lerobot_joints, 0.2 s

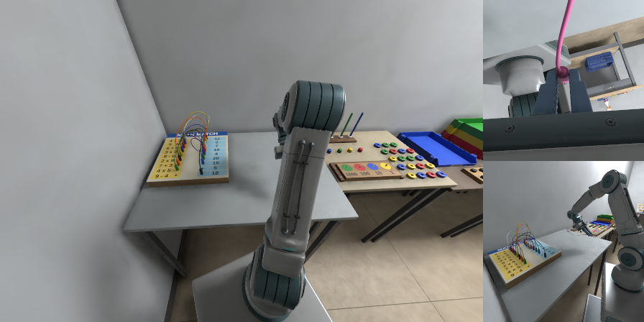R joints 39 25 7 103 -18 100 -1, 308 -237 118, -75 15 -65, -35 -92 18, 13. Torso joints 370. Base. Head -23 43. Camera 0 117 587, 67 -29 -68, -39 -92 0
{"j1.pos": 38.8, "j2.pos": 25.5, "j3.pos": 7.2, "j4.pos": 102.6, "j5.pos": -18.0, "j6.pos": 100.1, "j7.pos": -0.9, "grip.pos": 11, "t1.pos": 370.0, "forward.pos": 0.0, "left.pos": 0.0, "turn_left.pos": 0.0, "pan.pos": -23.2, "tilt.pos": 42.9}

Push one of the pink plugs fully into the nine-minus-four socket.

{"j1.pos": 33.1, "j2.pos": 22.9, "j3.pos": 10.8, "j4.pos": 104.9, "j5.pos": -15.1, "j6.pos": 98.6, "j7.pos": 11.8, "grip.pos": 0, "t1.pos": 370.4, "forward.pos": 0.0, "left.pos": 0.0, "turn_left.pos": 0.0, "pan.pos": -23.2, "tilt.pos": 42.9}
